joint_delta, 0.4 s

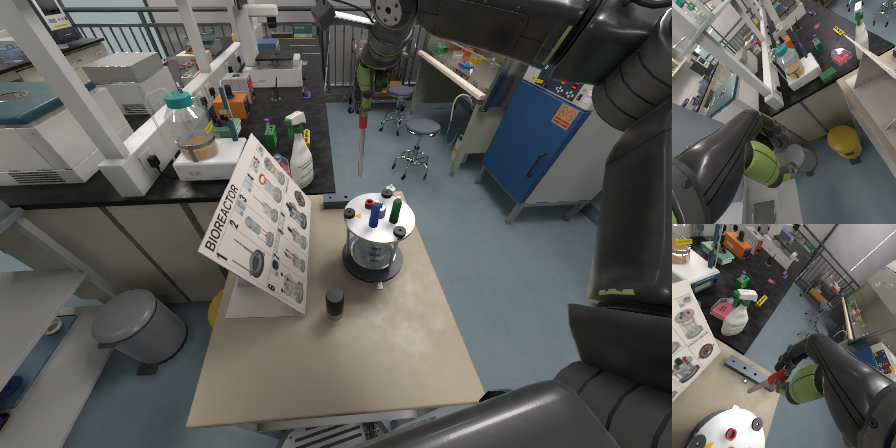R joints 126 36 -110 80 87 -73 55, 606 -215 375, 3 0 -100, 98 -18 3, 10, tips 15 35 124, 24 60 125, 6 62 125, -10 43 56, -22 42 51. L joints 94 68 -42 102 81 -109 27, 424 387 425, 0 1 -100, -100 0 0, 32, tips 15 -23 124, 21 -71 125, 4 -70 125, -12 -71 121, -27 -72 109. Torso joints 461. Base. Head -15 46. Camera 102 -19 581, 67 -18 -72, -26 -97 0

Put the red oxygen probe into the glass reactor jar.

R570587494695496450591490t502515495i498493498m500492497r500500500l500500500 L498500499500499502500501t501500500l500500500 T501 B500500500 E501500
